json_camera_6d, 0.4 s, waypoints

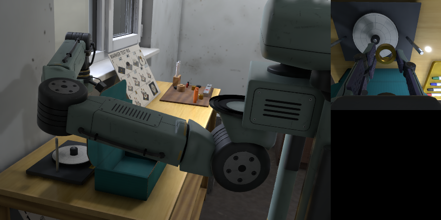R -270 39 1058, -7 95 32, 24 -29 92, 39. Base. Camera 521, 7 -95 -32
{"arm": {"position": [-0.270, 0.039, 1.058], "rotation": [-0.967, -0.140, 0.212, 0.245, -0.294, 0.924], "gripper": 0.039}, "base": [0.000, 0.000, 0.000]}

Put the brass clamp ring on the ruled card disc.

{"arm": {"position": [-0.287, 0.089, 1.048], "rotation": [-0.970, -0.139, 0.197, 0.231, -0.297, 0.927], "gripper": 0.027}, "base": [0.000, 0.000, 0.000]}
